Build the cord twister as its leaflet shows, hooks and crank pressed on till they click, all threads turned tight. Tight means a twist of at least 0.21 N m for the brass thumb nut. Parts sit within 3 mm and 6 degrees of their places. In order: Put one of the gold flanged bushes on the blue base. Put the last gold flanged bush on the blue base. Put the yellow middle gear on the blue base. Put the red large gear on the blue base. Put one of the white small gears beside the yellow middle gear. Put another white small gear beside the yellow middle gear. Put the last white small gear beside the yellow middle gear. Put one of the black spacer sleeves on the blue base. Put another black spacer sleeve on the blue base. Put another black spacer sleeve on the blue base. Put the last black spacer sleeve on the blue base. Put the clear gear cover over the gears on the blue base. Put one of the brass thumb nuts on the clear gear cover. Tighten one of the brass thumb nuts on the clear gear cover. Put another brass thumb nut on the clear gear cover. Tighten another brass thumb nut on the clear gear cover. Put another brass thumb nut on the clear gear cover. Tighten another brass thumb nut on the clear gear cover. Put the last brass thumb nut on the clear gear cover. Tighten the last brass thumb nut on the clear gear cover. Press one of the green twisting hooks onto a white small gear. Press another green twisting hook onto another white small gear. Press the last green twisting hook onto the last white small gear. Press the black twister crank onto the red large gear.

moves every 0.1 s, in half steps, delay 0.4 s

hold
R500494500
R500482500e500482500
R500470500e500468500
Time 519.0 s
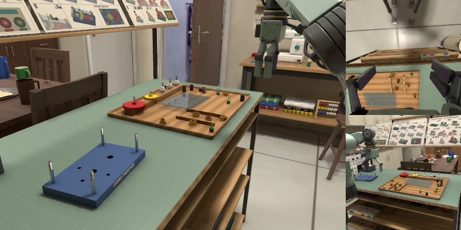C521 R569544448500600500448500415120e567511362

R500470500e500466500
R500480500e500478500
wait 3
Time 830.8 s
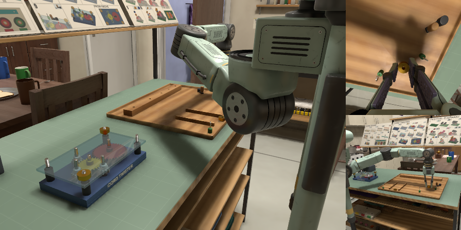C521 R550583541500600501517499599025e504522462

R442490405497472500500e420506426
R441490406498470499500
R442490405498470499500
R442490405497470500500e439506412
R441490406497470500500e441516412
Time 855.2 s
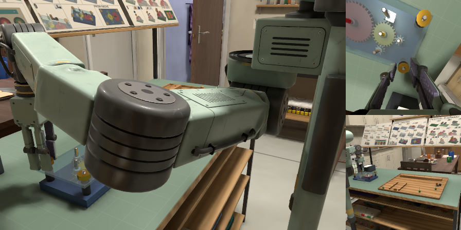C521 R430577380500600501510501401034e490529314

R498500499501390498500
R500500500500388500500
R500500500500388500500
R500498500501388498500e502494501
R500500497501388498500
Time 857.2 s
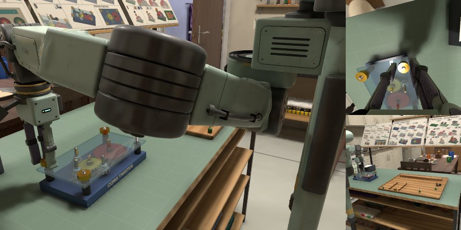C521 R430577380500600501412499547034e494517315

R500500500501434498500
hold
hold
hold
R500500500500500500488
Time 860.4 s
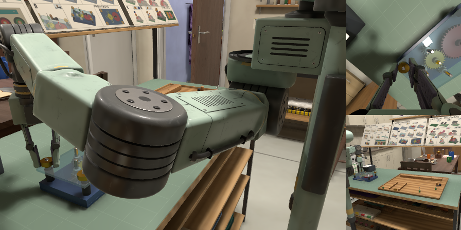C521 R430577380500600501599500516025e490531314

R500500500499612502500
R500500500500610500500e503490500
R500500500502610501500
R500500500500610503500
R500500500499614502500
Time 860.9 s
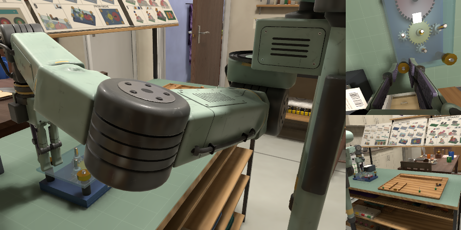C521 R430577381500600500564500424025e489532314

R500500500500612500500
R500500500500586500510
R500500500500542500508
hold
hold
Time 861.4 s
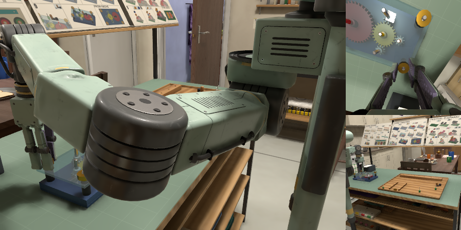C521 R430577380500600500468500405025e489535314

R500500500500476500500
R500500500500434500500
R500500500500406500500
R500500500500396500500e508472499
R500500500500394500500
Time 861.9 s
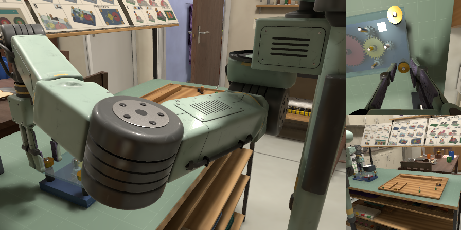C521 R430577380500600500448500415034e488536314

R500500500500394500500
R499500502501392498500
R498500499501394498500
R498498499500396500500
R500500500500394500500
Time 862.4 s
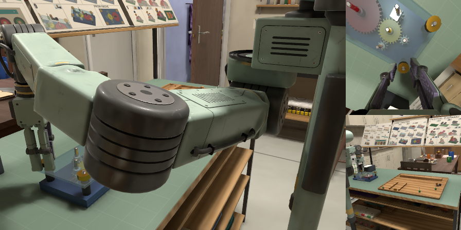C521 R430577380500600500538500407033e490529314

R500500500500392500500
R500500500500394500500
R498500499500394500500
R501500498501396498500e506486502
R501498498501392498500e504498498
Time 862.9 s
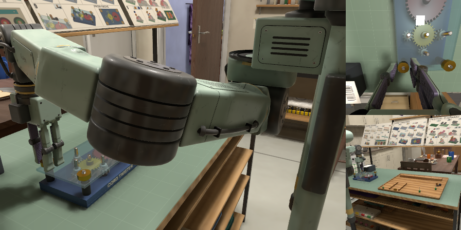C521 R430577380500600500595500470033e492522315

R498500499500394500500
R498500499500396500500e501502498
R500500500500394500500e501502498
R500500500500394500500e501500498
R501500498500392500500e500502500
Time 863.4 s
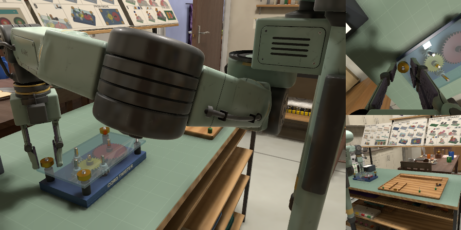C521 R430577380500600501571499570033e493517316

R502500501501394498500
R502500501501396498500e500502500
R500498500498392499500e498504499
R500500500500392500500
R500500500500418500500e502494501
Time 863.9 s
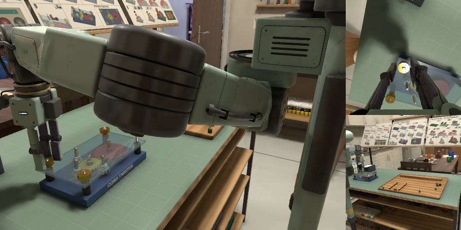C521 R430577380500600501491499600033e494517316

R502500501501460498500
R500502500501490498500
hold
hold
R500498500500500500481
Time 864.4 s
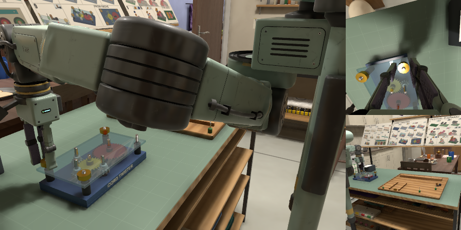C521 R430577380500600501419499559033e494517315

hold
hold
hold
hold
hold
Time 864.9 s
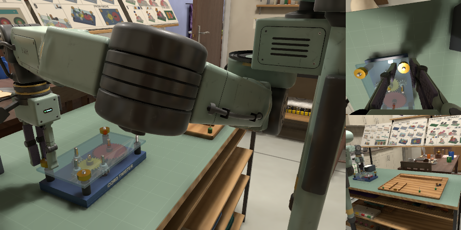C521 R430577380500600501418499557028e494517315

hold
hold
R502500501500524500500
R502500501500564500500
R502500501499594502500
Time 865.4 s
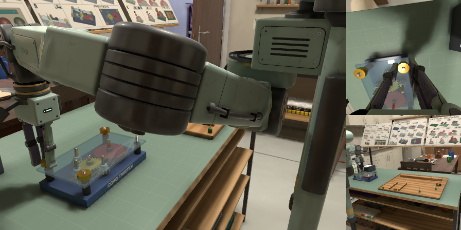C521 R430577380500600501418499557025e494517316

R501500498499606502500
R501500498500608500500
R501500498500606500500
R501500498500608500500
R501500498500608500500
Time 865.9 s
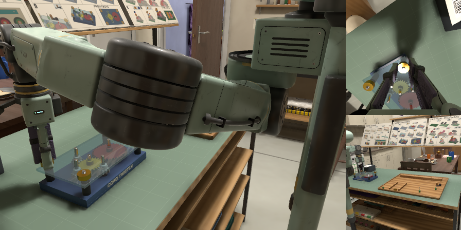C521 R430577380500600501464499593025e492522315

R501500498500608500500
R501500498500606500500
R501500498500606500500e497518498
R501500498502606501500e500500500
R501500498502592501500
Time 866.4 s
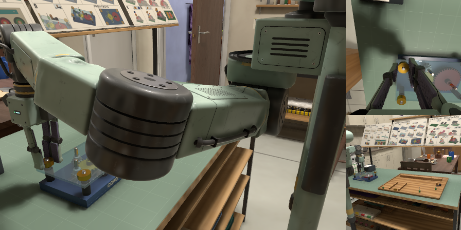C521 R429577380500600501556499583025e490529314

R501500498499566502500
R501500498499548502500
R501500498499542502500
R500500497500540500500
R500500497500540500500e500500500
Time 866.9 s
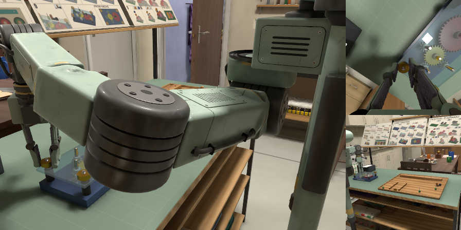C521 R430577381500600501599500513025e489531314

R500500497499540502500e507476500
R501500498499540502500e507476500
R501500498500540500500
R498500499500540500500
R498500499499542502500
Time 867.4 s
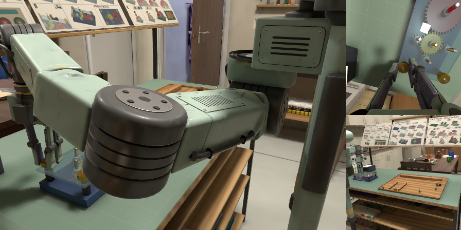C521 R430577381500600501597500476025e490531314

R498500499499542502500
R498500499500534500500
R500500500500498500500
hold
hold
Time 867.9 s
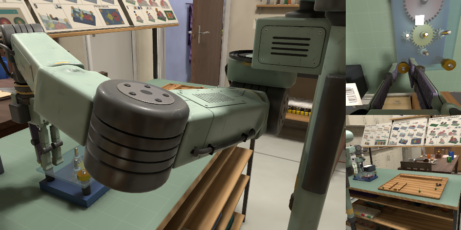C521 R430577381500600501582500443025e489531314

hold
hold
R500500500500508500500
R500500500500518500500
R500500500500516500500
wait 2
